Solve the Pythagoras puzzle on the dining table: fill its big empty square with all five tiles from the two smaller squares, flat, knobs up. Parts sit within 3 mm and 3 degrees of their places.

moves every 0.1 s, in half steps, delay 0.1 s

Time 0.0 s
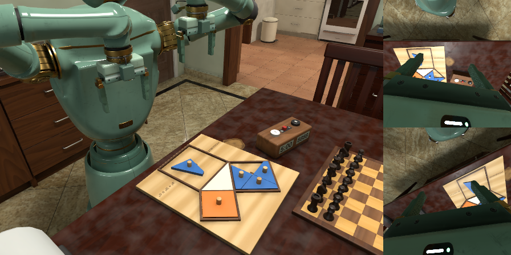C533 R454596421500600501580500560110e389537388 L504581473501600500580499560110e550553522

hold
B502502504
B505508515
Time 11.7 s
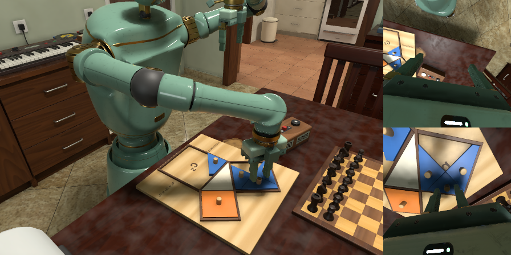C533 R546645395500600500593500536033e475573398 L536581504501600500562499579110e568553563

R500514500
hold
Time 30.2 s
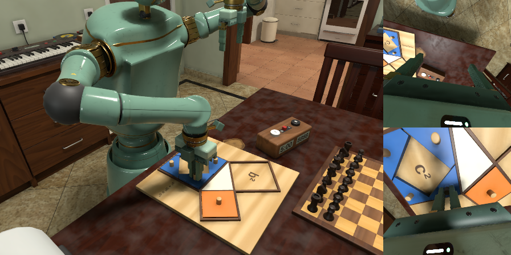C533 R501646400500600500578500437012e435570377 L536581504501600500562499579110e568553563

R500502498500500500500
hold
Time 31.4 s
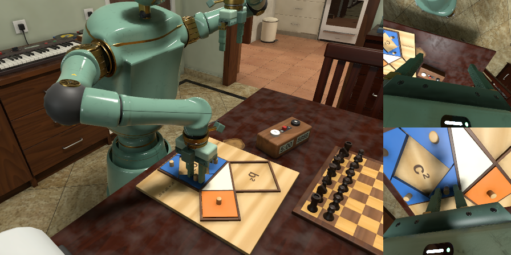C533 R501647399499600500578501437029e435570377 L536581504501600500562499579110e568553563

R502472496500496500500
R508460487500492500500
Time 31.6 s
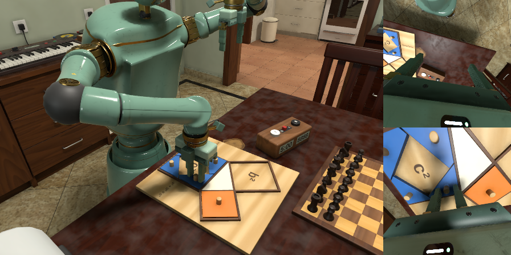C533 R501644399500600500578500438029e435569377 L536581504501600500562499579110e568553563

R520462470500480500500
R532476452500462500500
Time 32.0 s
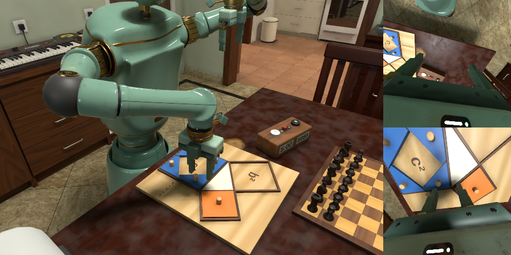C533 R506638391500600500589500455045e438566378 L536581504501600500562499579110e568553563

R535502442500442500500
R530506451498446498500
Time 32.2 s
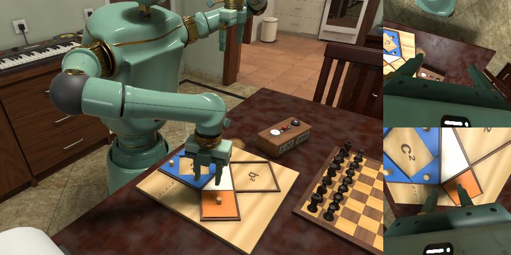C533 R510639384499600501597501476045e441566379 L536581504501600500562499579110e568553563

R524508465498458498500
R515508478498476500500
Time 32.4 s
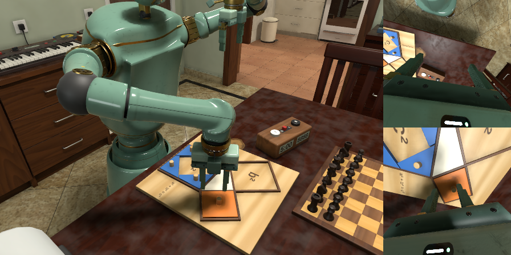C533 R513639379500600500600500495045e444566380 L536581504501600500562499579110e568553563

R508506487498490500500
R503502494
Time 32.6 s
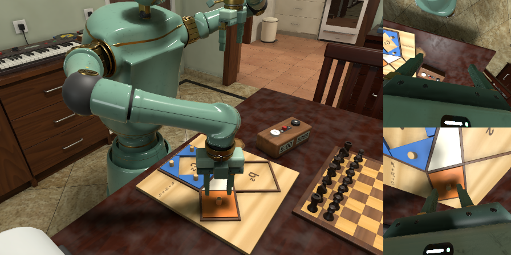C533 R515640377500600500600500501045e445567380 L536581504501600500562499579110e568553563

hold
hold
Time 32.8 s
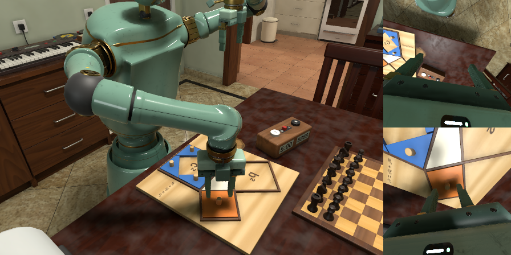C533 R515641377500600500600500502045e445567380 L536581504501600500562499579110e568553563

R500512500500500500488
R500524500
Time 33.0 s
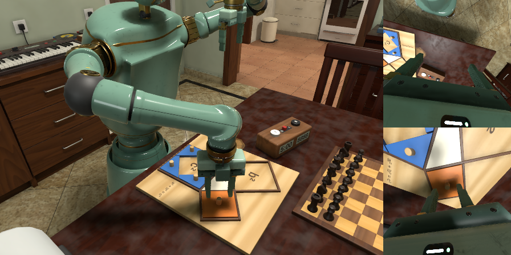C533 R515642377500600500600500502040e445567380 L536581504501600500562499579110e568553563

R500528500
R500524500
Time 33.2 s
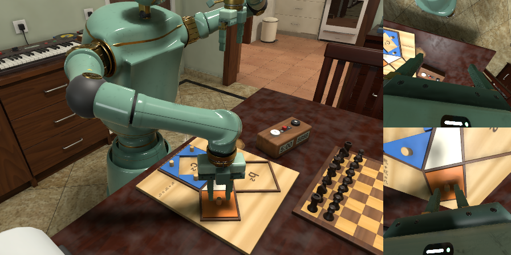C533 R515645377500600500600500502033e446569380 L536581504501600500562499579110e568553563

R500514500
hold
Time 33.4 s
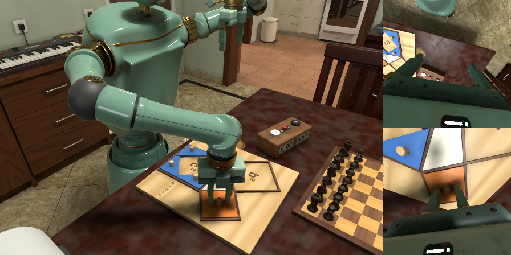C533 R515647377500600500600500502033e446570380 L536581504501600500562499579110e568553563

hold
R498498502500500500467
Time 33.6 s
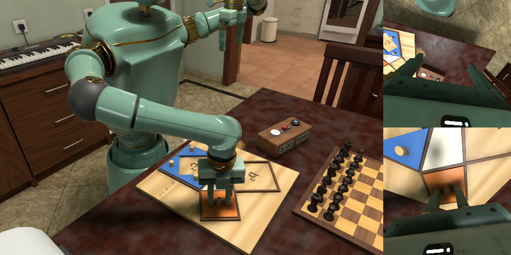C533 R515647377500600500600500502033e446570380 L536581504501600500562499579110e568553563

hold
hold
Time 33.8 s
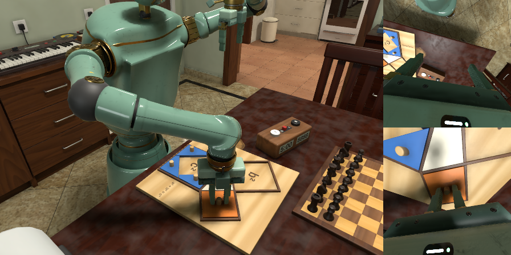C533 R515647377500600500600500502012e446570380 L536581504501600500562499579110e568553563

R500500500
R500498500
R500490500
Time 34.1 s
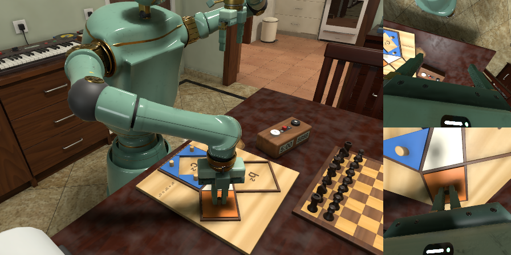C533 R515647377500600500600500502012e446570380 L536581504501600500562499579110e568553563

R498480502
R498464504
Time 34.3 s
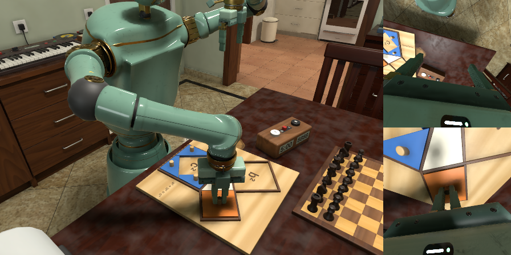C533 R515644377500600500600500502012e446569380 L536581504501600500562499579110e568553563

R495454511
R483456540
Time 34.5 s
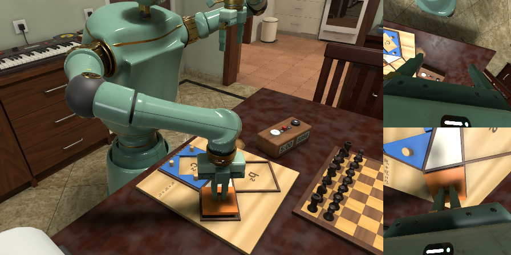C533 R515640378500600500600500502012e445567380 L536581504501600500562499579110e568553563

R471464573
R463478592
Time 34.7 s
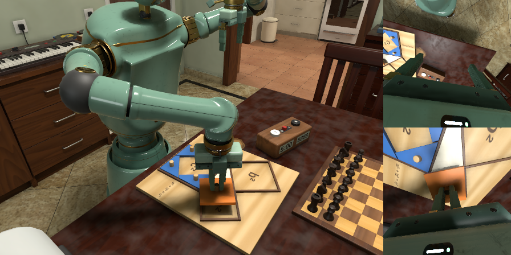C533 R511636388500600499600500502012e442564380 L536581504500600500562499579110e568553563

R458492600e482484498
R457498602
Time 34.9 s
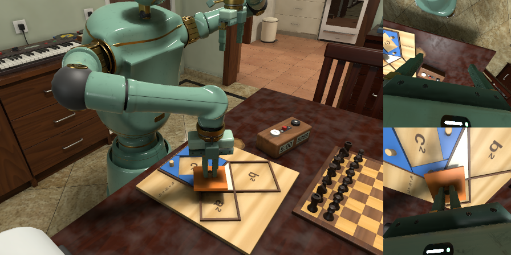C533 R507635398500600499600500502012e440562379 L536581504500600500562499579110e568553563

R458502600
R463512590
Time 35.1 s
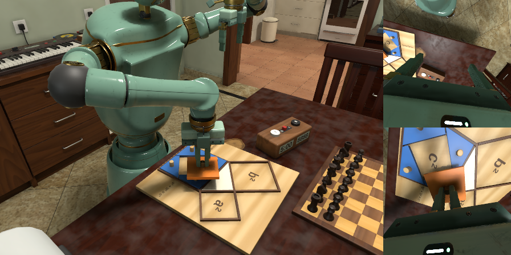C533 R503635406500600499600500502012e439562379 L536581504500600500562499579110e568553563

R470524577
R482530548
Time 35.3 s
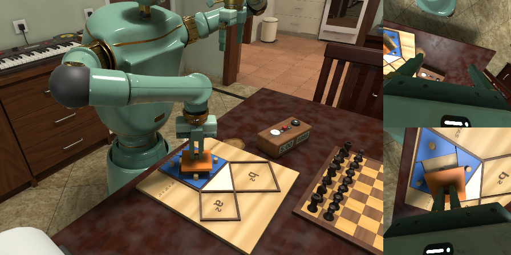C533 R500639416500600500600500502012e441563379 L536581504501600500562499579110e568553563

R492526519
R498516504
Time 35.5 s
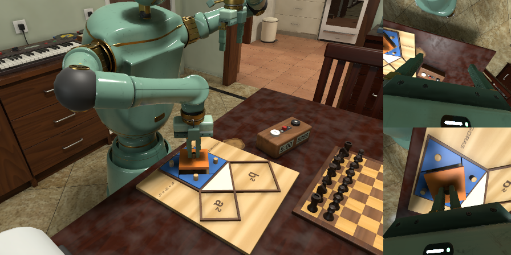C533 R499641417500600500600500502012e441565379 L536581504500600500562499579110e568553563

hold
hold
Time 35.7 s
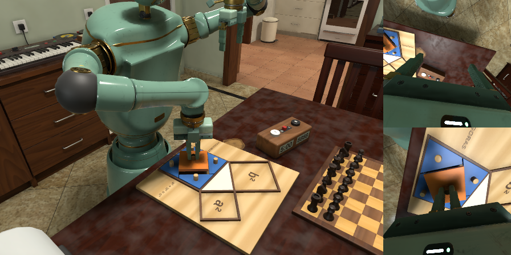C533 R499642417500600500600500502012e442565379 L536581504501600500562499579110e568553563

hold
R500504500
R500510500
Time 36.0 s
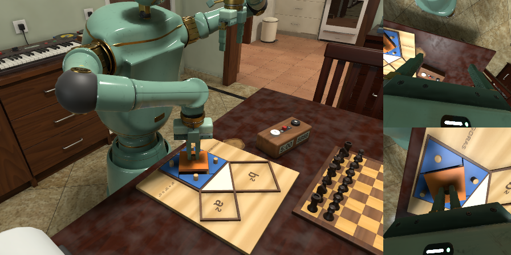C533 R499642417500600500600500502012e442565379 L536581504501600500562499579110e568553563

R500510500
R500504500
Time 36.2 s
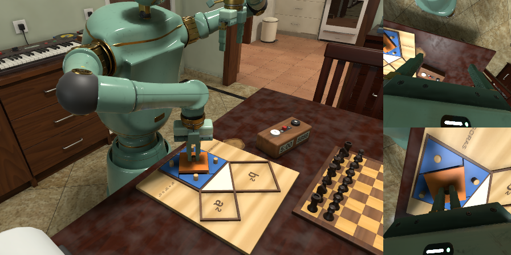C533 R499644417500600500600500502012e442566379 L536581504501600500562499579110e568553563

R500502500
R500504500
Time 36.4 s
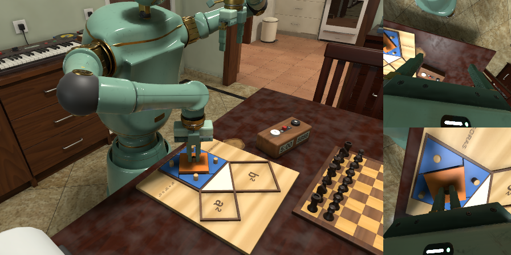C533 R499644417500600500600500502012e442566379 L536581504501600500562499579110e568553563

R498506500
R498506502
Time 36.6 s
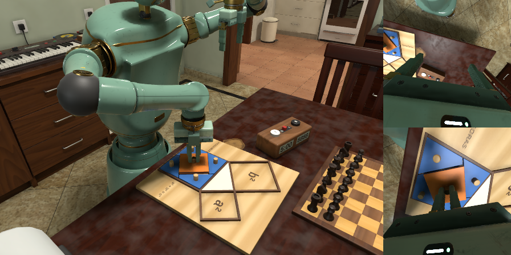C533 R499645417500600500600500502012e442567379 L536581504501600500562499579110e568553563

R500508502500500498500
R500508502
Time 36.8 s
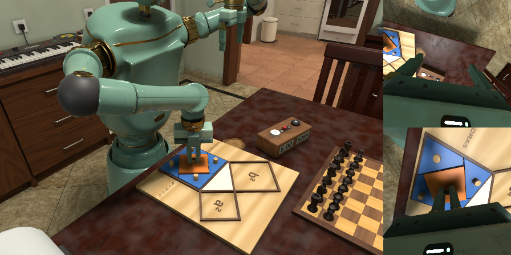C533 R499646417500600500600500502012e442567379 L536581504501600500562499579110e568553563

hold
R498500500
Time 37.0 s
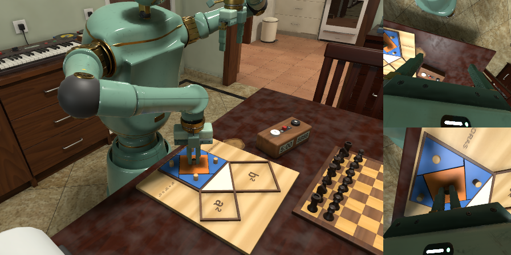C533 R499647417501600500600499502012e442568379 L536581504501600500562499579110e568553563

hold
R500500500
R500500500500500500517
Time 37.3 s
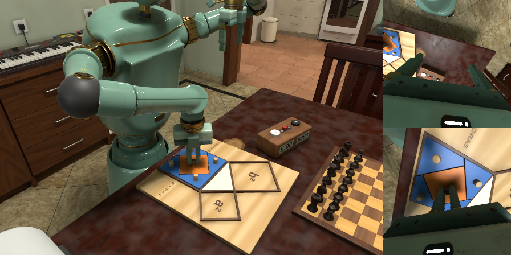C533 R499647417500600500600500502012e442568379 L536581504501600500562499579110e568553563

hold
hold
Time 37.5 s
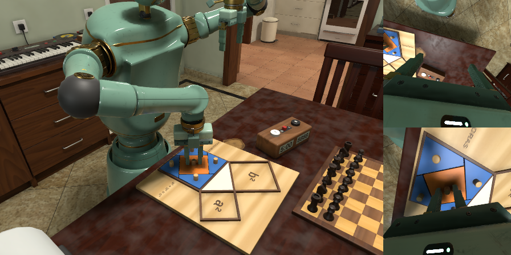C533 R499647417500600500600500502029e442568379 L536581504501600500562499579110e568553563

hold
R500496502500500500526
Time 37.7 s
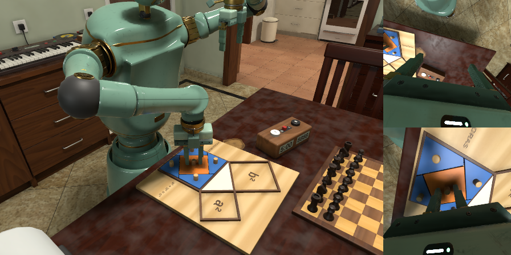C533 R499647417500600500600500502029e442568379 L536581504501600500562499579110e568553563

R500490500
R498478500
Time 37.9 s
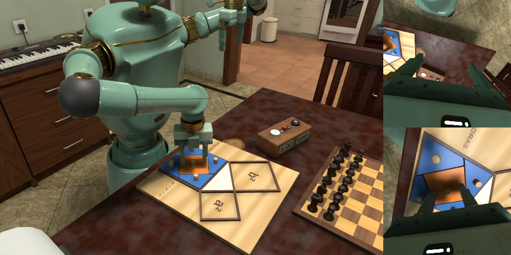C533 R499646417500600500600500502055e442567379 L536581504501600500562499579110e568553563

R498458502
R498442504
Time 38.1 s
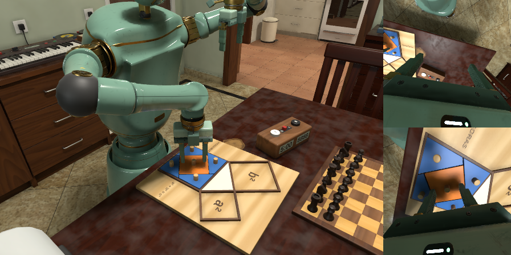C533 R499642417501600500600499502055e441565379 L536581504501600500562499579110e568553563

R488430517
R478428534
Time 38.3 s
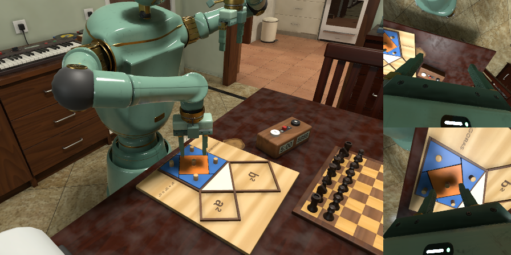C533 R498634418501600500600499502055e440561379 L536581504501600500562499579110e568553563

R473438541498500502500
R473454541
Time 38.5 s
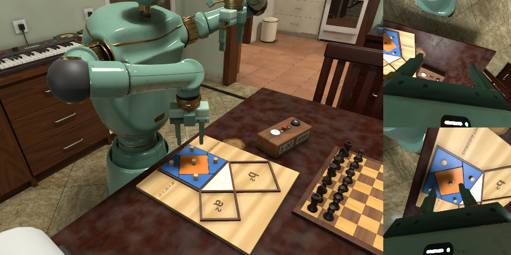C533 R496627423501600500600499502055e439557380 L535581504501600500562499579110e568553563

R480470532
R487482521
